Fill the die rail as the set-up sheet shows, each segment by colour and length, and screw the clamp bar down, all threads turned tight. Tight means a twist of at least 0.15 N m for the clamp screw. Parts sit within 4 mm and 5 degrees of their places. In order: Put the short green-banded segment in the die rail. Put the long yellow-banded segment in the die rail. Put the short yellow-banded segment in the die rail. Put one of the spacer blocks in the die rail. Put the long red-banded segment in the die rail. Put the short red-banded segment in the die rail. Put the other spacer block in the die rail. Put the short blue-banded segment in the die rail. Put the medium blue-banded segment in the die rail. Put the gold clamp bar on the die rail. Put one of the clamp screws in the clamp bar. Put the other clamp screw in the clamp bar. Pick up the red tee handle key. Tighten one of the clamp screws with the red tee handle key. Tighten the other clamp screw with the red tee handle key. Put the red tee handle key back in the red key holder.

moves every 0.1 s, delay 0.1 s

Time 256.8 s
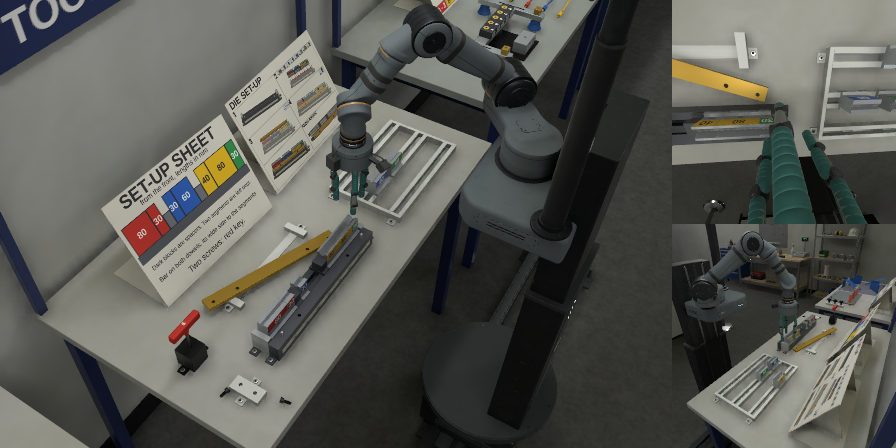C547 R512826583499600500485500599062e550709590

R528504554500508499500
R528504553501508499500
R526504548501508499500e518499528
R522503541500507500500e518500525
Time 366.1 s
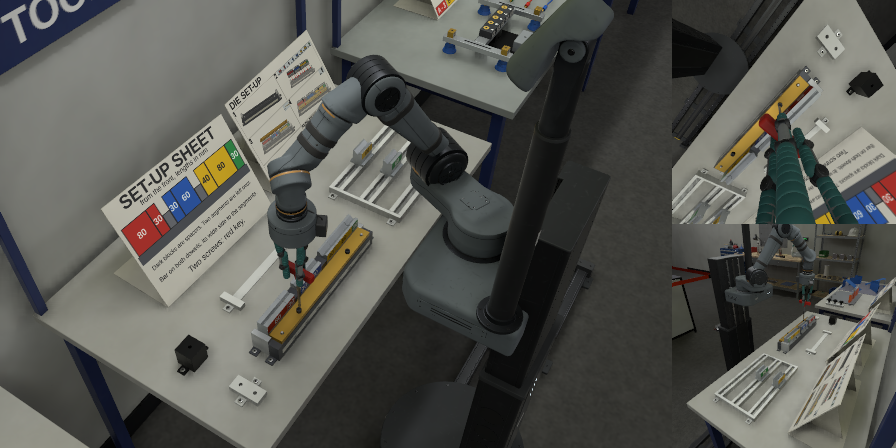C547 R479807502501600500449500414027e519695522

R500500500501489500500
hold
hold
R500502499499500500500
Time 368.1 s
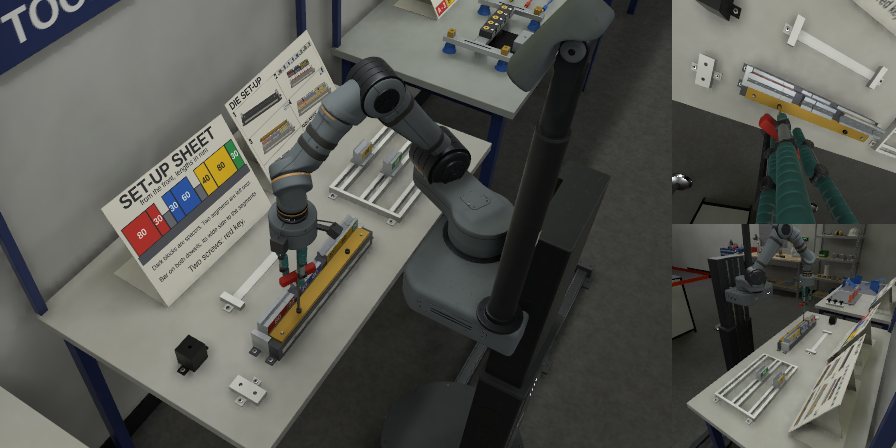C547 R478810504500600500453500588027e518697522

R502501502500555501500
R502501502500554501500
R502501501501554500500
R501501500501554500500
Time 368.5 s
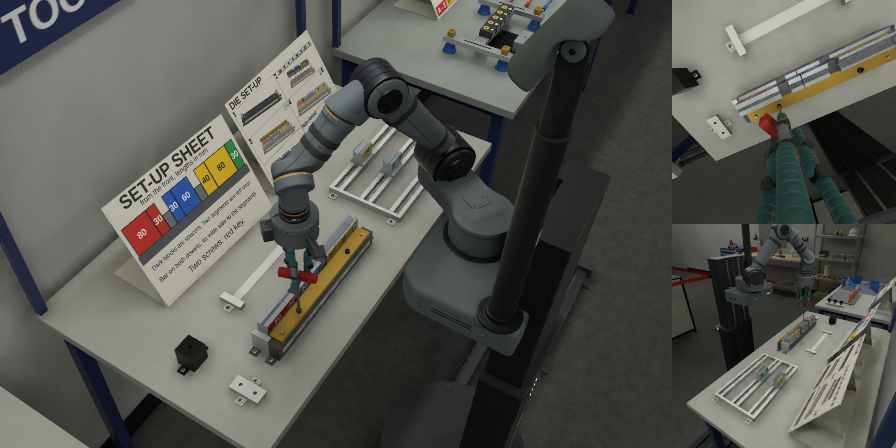C547 R479810504500600500534500594027e520698523

R501501500501554500500
R501501500501554500500
R501501500500554500500
R501501500500554500500
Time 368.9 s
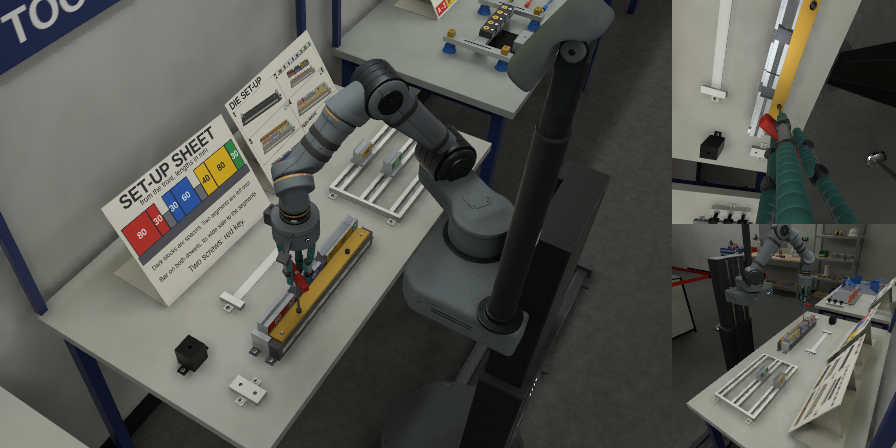C547 R480810503501600500592499539027e520698523

R500501499501554500500
R500501499501554499500
R500501499501554499500e502505499
R500501500501554499500
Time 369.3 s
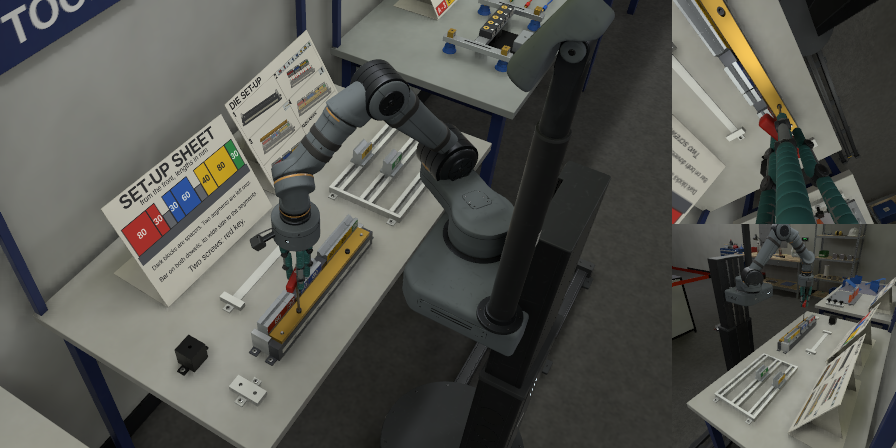C547 R480810502501600499591499458027e521698523

R500501500500550500500
R500501500500531500500
R500501500501511499500
hold
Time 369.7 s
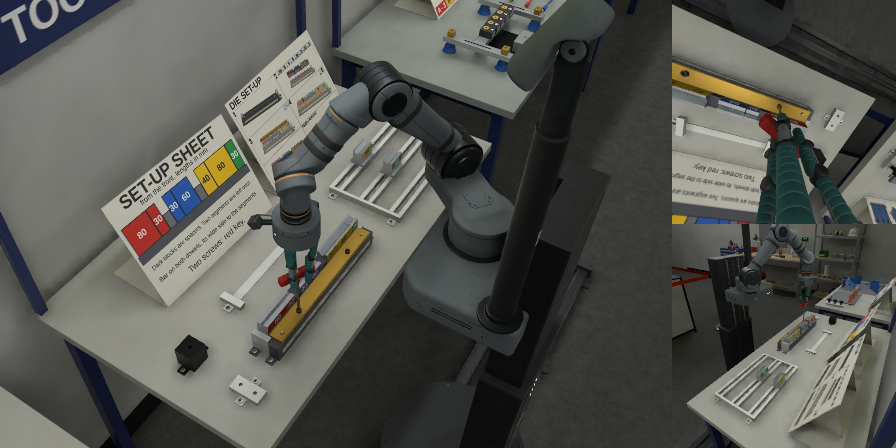C547 R480810502500600498552499415027e522700523

hold
R501497501501494500500
R501493502501485500500
R501494501500467500500
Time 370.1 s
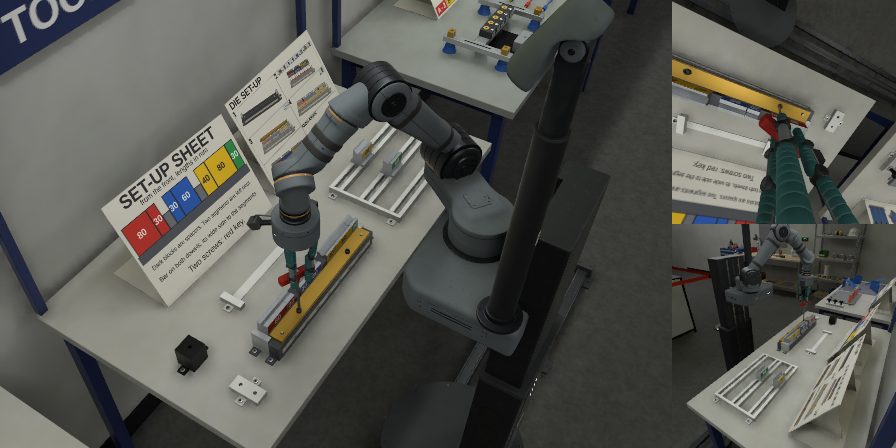C547 R480809502500600500558499418027e522699523

R500497501500451500500
R500500502500445500500
R500500502500444500500
R500499502500443500500
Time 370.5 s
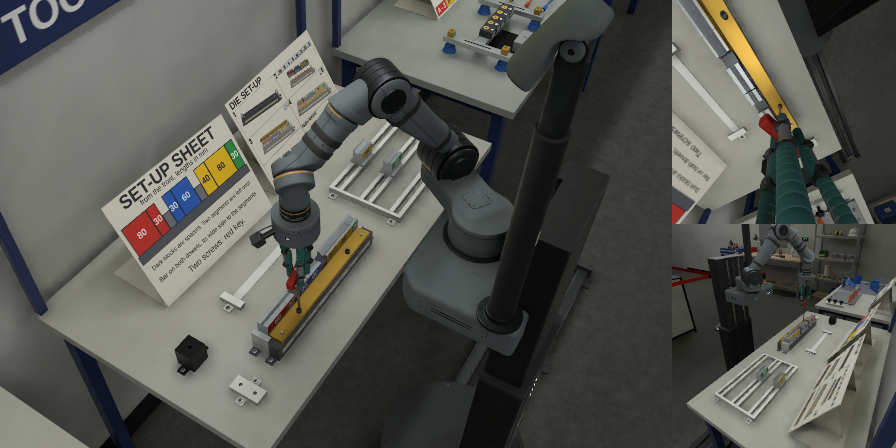C547 R480808503501600500598499478027e522698523

R500499502501442500500
R499500501501443500500
R498500501500443500500
R498500502500443500500
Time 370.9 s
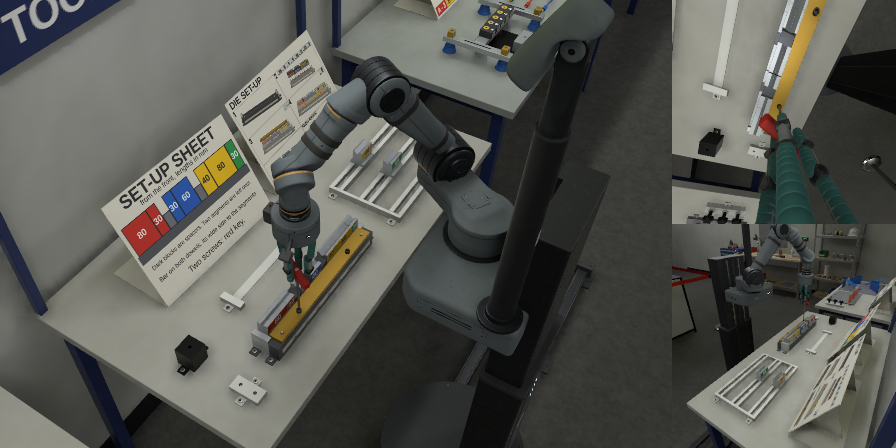C547 R480808504501600501579499561027e521697523

R498500502500443500500
R497500500500443500500e500502501
R498500499500443500500
R498500499500442500500
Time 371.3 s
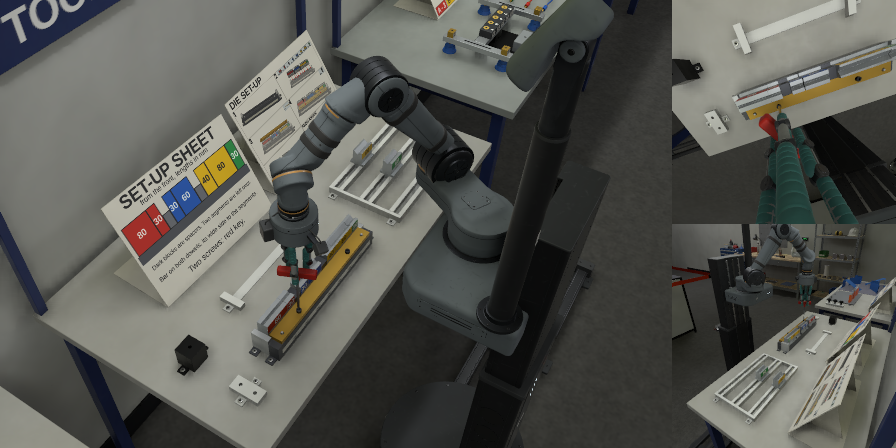C547 R479808504500600501504499600027e520697523

R498500499500442500500
R498500499500443500500
R499500499500443500500
R500499498501443500500
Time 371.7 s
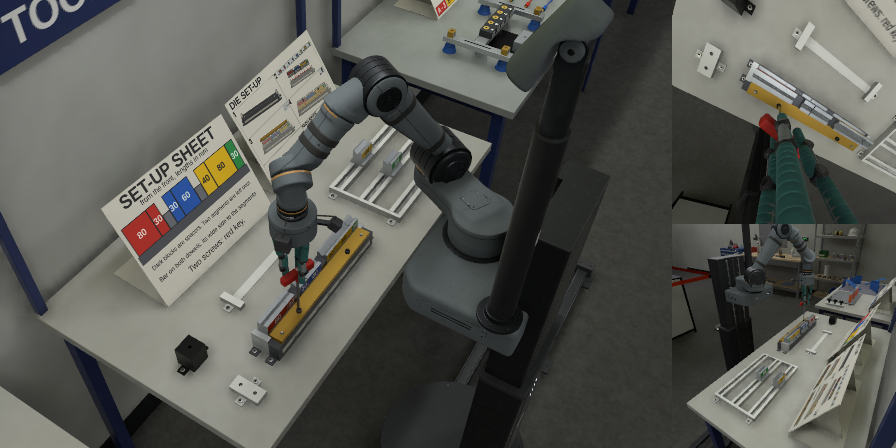C547 R478808504499600500425499566027e520696523

R500499497501442500500
R500500497500442500500
R500501498500443500500
R501500499500443500500
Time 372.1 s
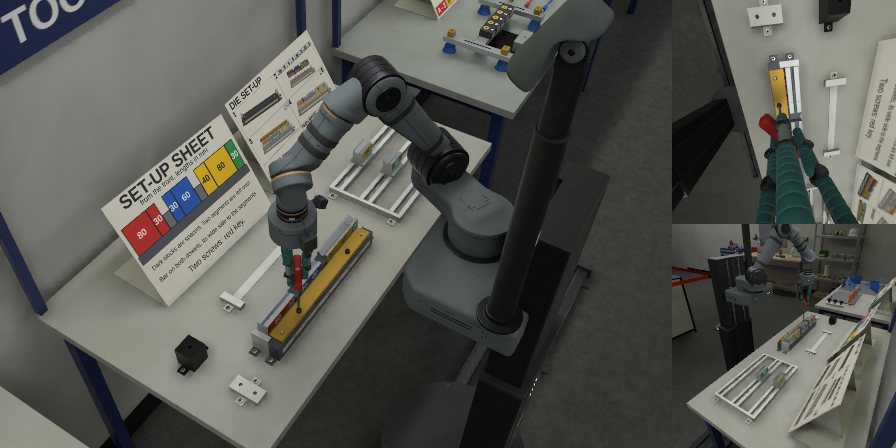C547 R478808502499600500401499484027e519695522

R502499499500443500500
R502499498500443500500
R501500499500446500500
R501500500500467500500
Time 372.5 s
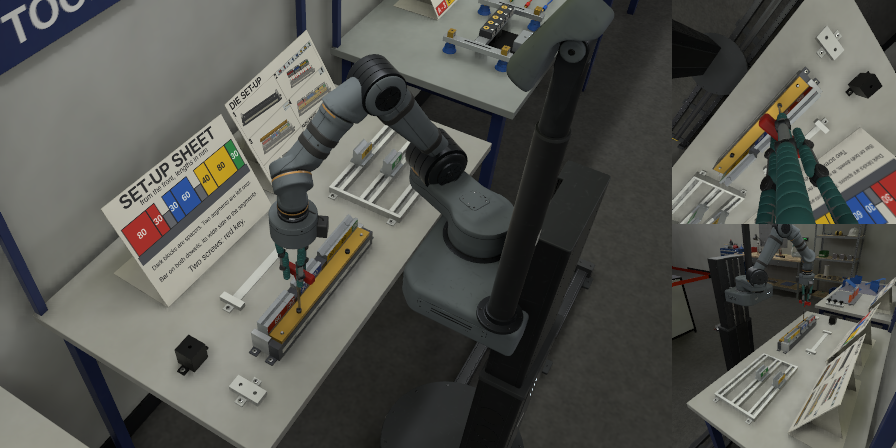C547 R479808502500600499449499414027e519695522

hold
hold
R500500500500500500500
R500500500500499500500
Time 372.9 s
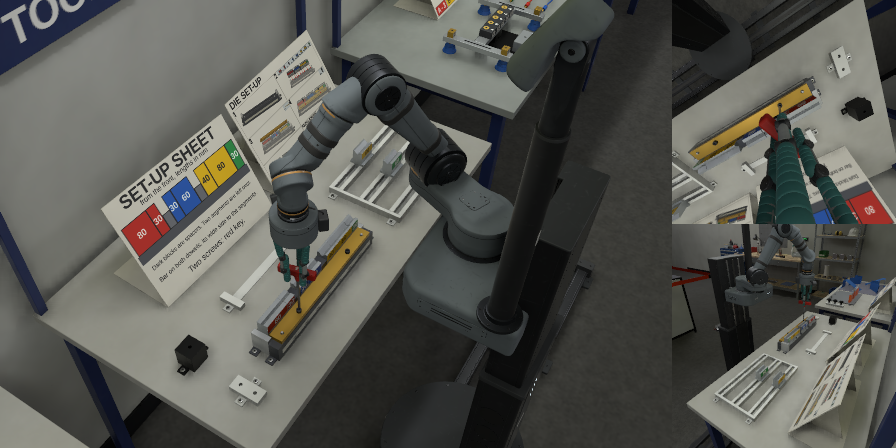C547 R479808502500600499466499406027e519695522

hold
R500500500
hold
R500503499
R501506499
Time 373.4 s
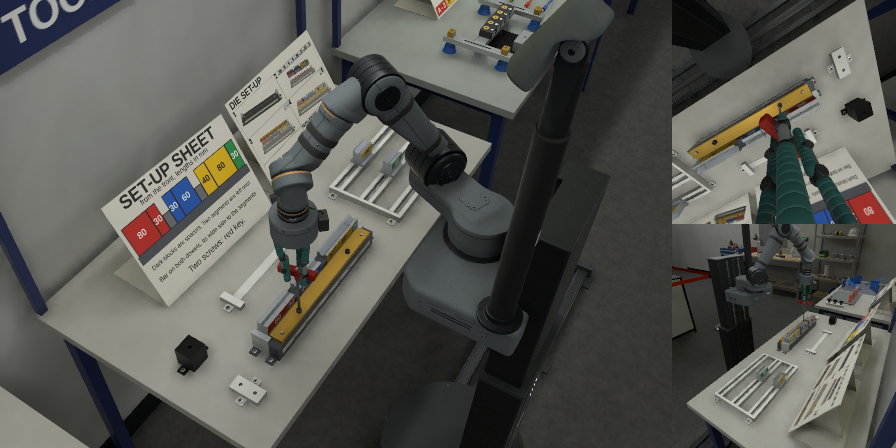C547 R479808502500600499467499406027e519695522

R501506499
R500505500500504501500
R499504500500523500500e499505500
R497504500500543500500e499506500
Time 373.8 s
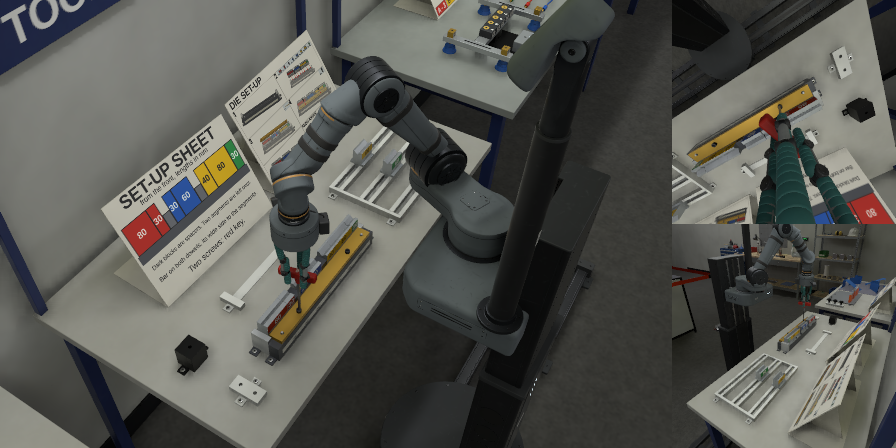C547 R479809502500600499464499407027e518695521

R497504500500552500500e500504500
R498504501500555500500
R499504502500555500500
R500504503500555500500
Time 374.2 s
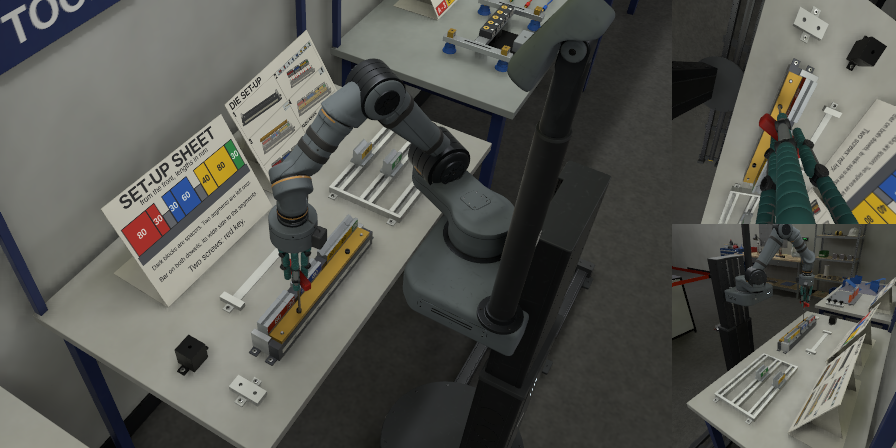C547 R478810501500600500417500445027e518697521

R500504504500555500500
R500504505500554499500
R500504504500554499500
R500504504500555499500
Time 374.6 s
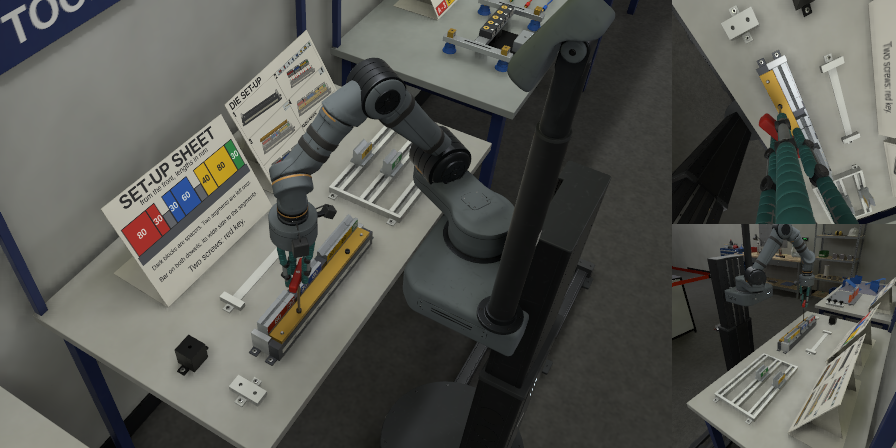C547 R478810502499600500403499525027e518697522

R500504503501555499500
R501504501501554499500
R502504501501554500500e504503501
R503504502500554500500
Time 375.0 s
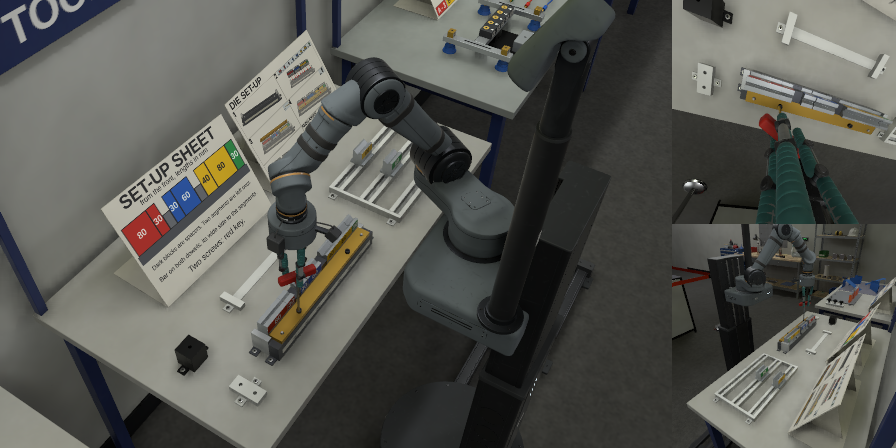C547 R478810503500600500462500593027e518697522

R503504502499555500500
R503504500500555499500
R502504499500555499500
R503504499500555499500
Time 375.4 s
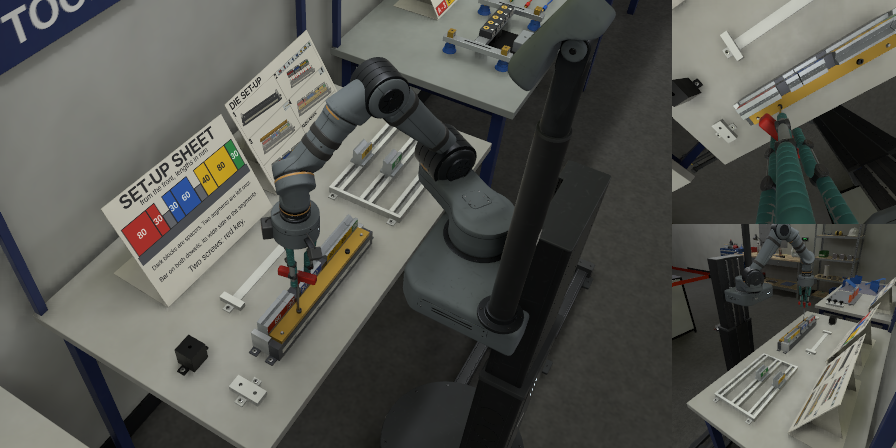C547 R479810504499600500543501590027e520698523

R502504499499555499500
R502504499499554499500
R501504498499555499500
R501504497500555499500
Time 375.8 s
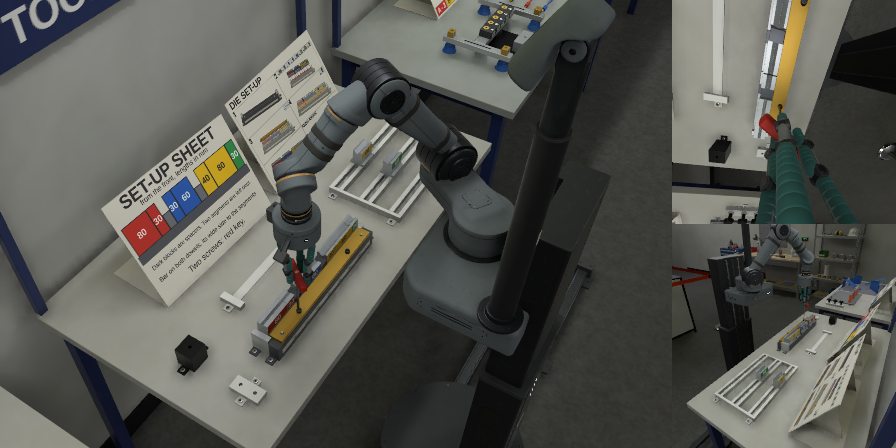C547 R480810503499600500596501530027e521698523

R501504497500554499500e500507498
R500504498499554500500
R500504499498555500500
R499504498499551500500
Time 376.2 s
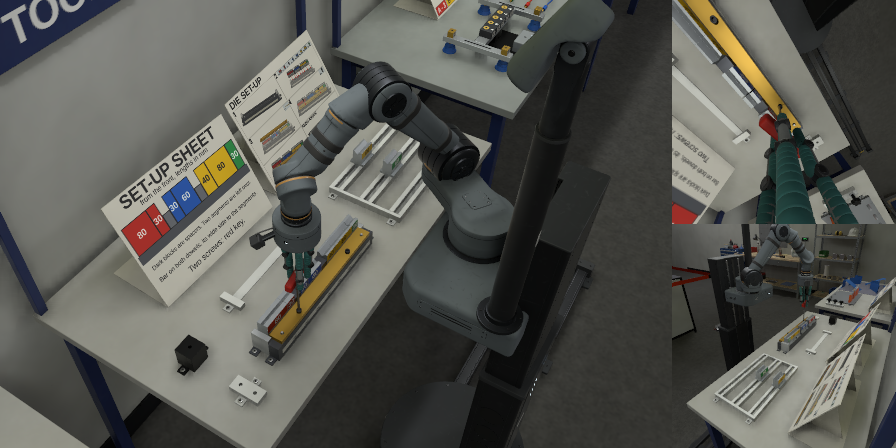C547 R480810502499600501586501449027e522699523

R499504498500531499500
R499504499500510499500
R500504500499502500500
hold
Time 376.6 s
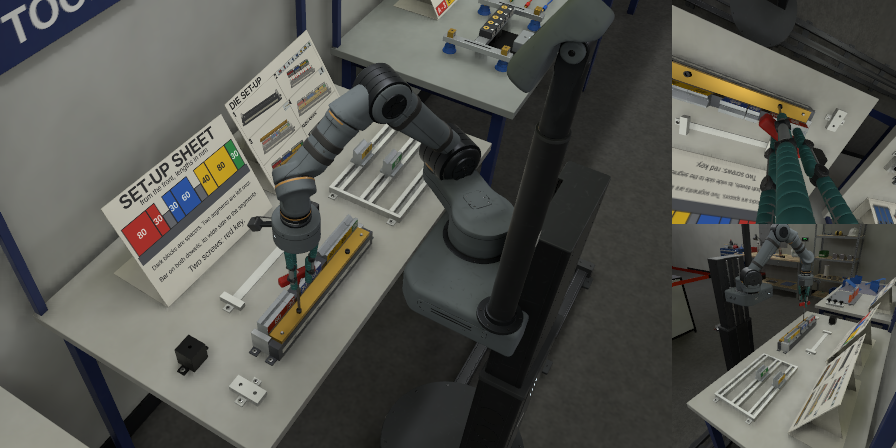C547 R480810502500600501553501415027e521700522

hold
R500498500500494499500
R500494500500485499500
R500494501500468500500
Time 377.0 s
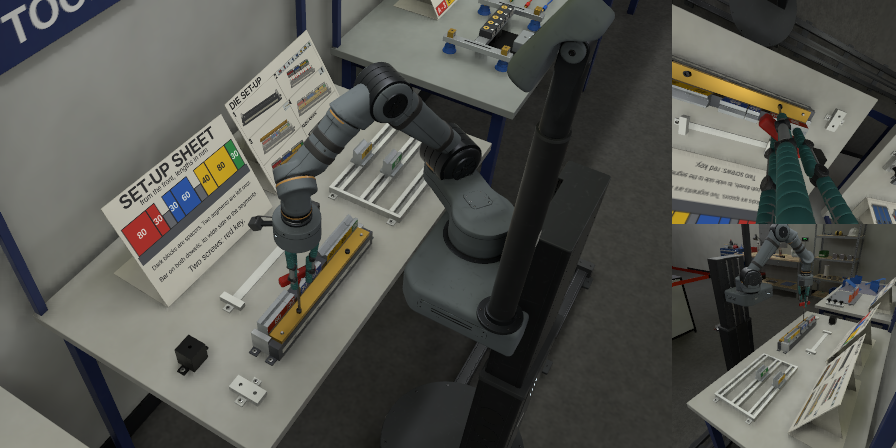C547 R480810502500600500555500417027e522699523

R501497502500452500500
R501499503500445500500
R500500502500443500500
R499500502500443500500
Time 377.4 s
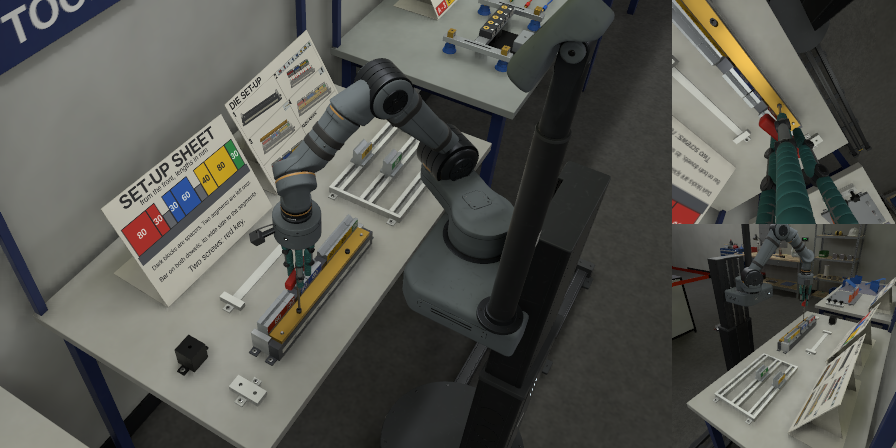C547 R480808502500600500595500467027e522698523

R499500502500443500500
R499500502500443500500
R499500502500443500500
R498499501500443500500
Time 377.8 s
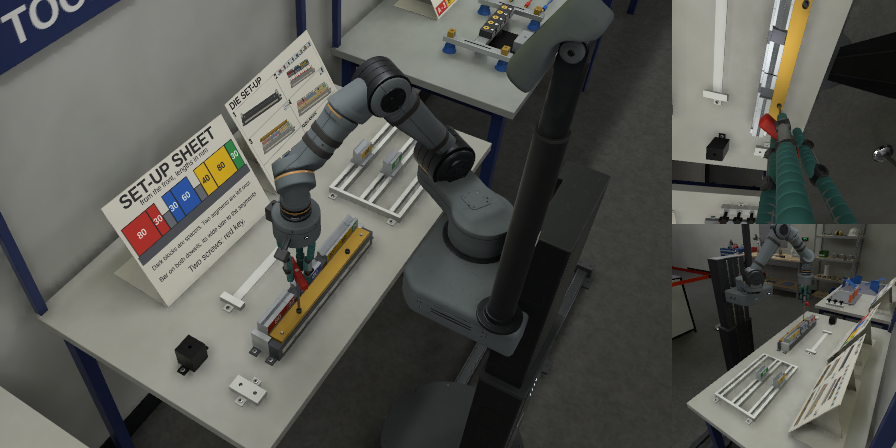C547 R480808503500600500591500542027e521697523

R497500501500443500500
R498500500500443500500
R498500500500443500500
R498500500500442500500
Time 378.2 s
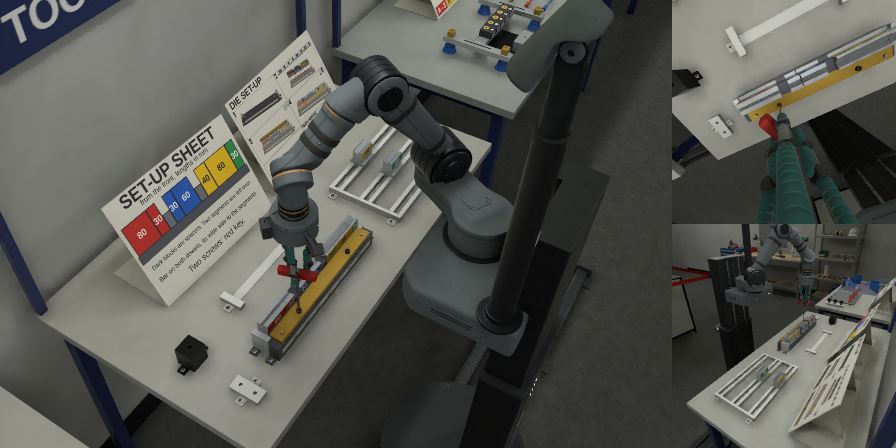C547 R479808504500600500515500599027e520696523

R498500499500443500500e499502500
R498500498501443501500
R499500498500443501500
R499500498500443500500
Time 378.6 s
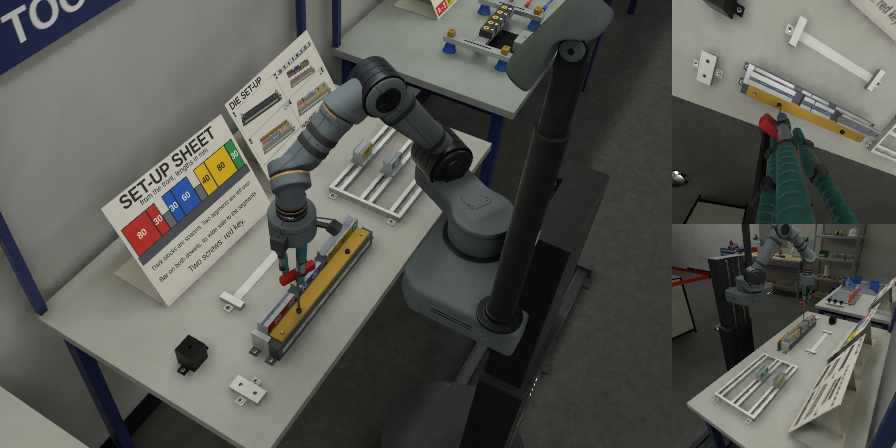C547 R478808503500600500433500574027e519696523

R499500498500443500500
R500500498500443500500
R501499498501443500500
R501499498501443500500
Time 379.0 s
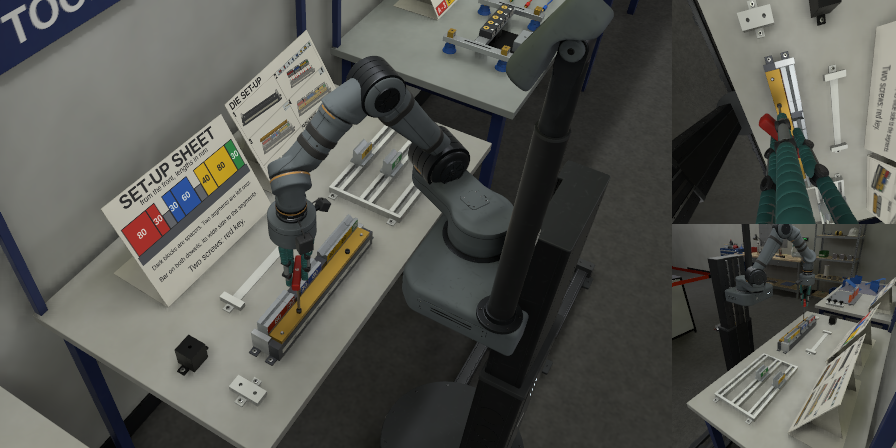C547 R478808502500600500400500495027e519696522

R502500498500442500500
R502501498500442500500
R502500499500447500500
R501499500500468500500
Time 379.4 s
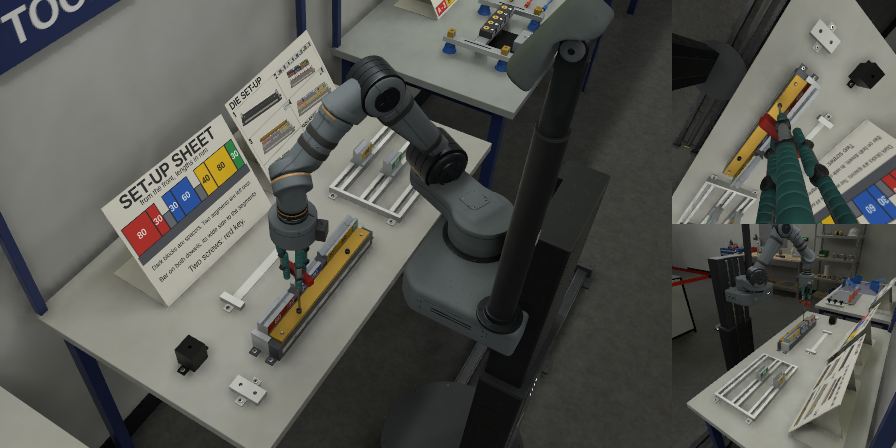C547 R479808502500600500441500420027e518695521

R501500500500489500500
R500500500
hold
R500500500500500500500
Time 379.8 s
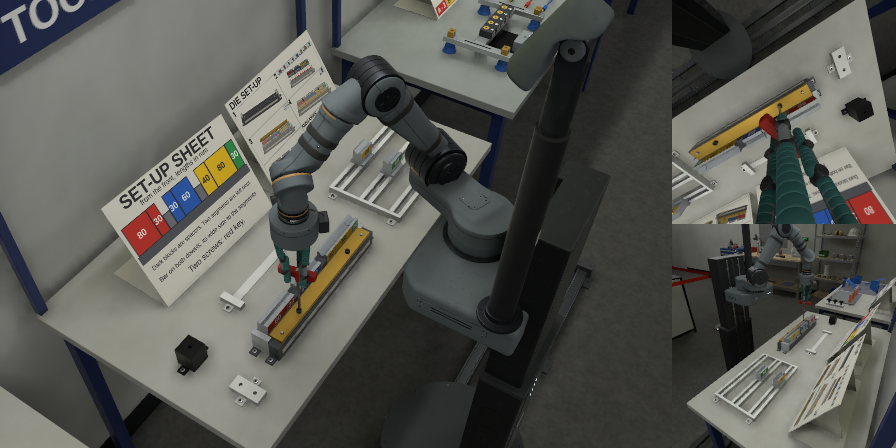C547 R479808501500600500466500406027e519695521

R500503501
R499505501
R499505501e500504501
R499504500500503500500e500506501
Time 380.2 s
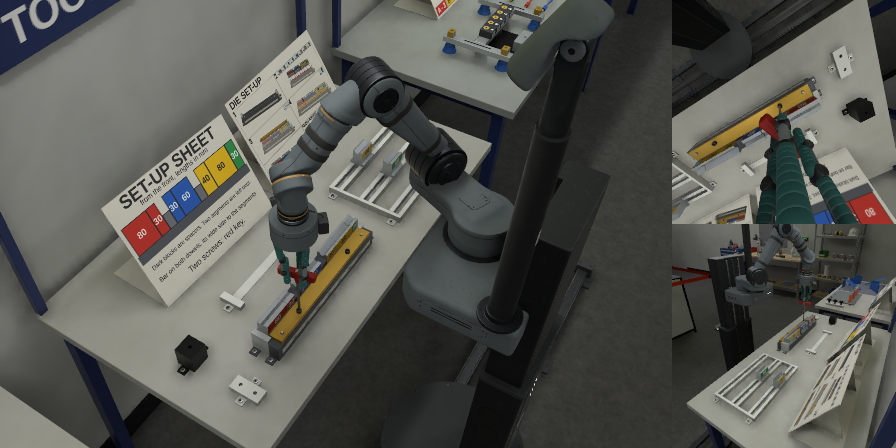C547 R479809502500600500466500406027e518695521

R499502500500522500500e499504500
R498502501500543500500
R498501501500552500500
R499501501501554500500
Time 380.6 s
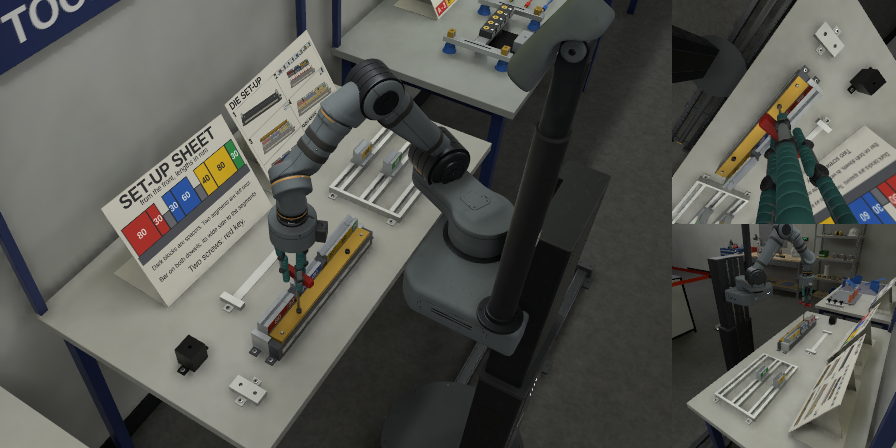C547 R478810502500600500429500429027e518697521

R500501502500554500500
R500501503500554500500
R500501504500554499500
R499501504500553499500
